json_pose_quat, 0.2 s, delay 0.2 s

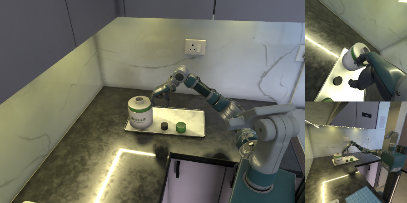R 569 -413 163, 0 -1 -100, 98 21 0, 54, tips 15 12 124, 23 81 125, 6 81 126, -10 40 66, -21 39 59. Base. Camera 111 495 884, 40 -72 -56, -88 -47 -3
{"arm": {"position": [0.569, -0.413, 0.163], "rotation": [0.002, 0.628, 0.779, -0.004], "gripper": 0.054, "thumb": [0.015, 0.012, 0.124], "index": [0.023, 0.081, 0.125], "middle": [0.006, 0.081, 0.126], "ring": [-0.010, 0.040, 0.066], "little": [-0.021, 0.039, 0.059]}, "base": [0.000, 0.000, 0.000]}

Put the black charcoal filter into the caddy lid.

{"arm": {"position": [0.545, -0.414, 0.074], "rotation": [-0.001, 0.627, 0.779, -0.003], "middle": [0.006, 0.082, 0.125], "ring": [-0.011, 0.040, 0.066]}}
